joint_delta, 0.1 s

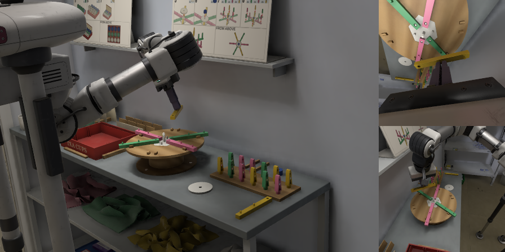R joints 40 113 -88 110 -83 95 -55, 717 77 196, 18 -27 -94, 82 57 0, 3. Torso joints 609. Base. Camera -351 -1126 642, 65 70 -31, 71 -70 -7

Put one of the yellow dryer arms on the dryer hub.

R406479441448479495585498 B500500500
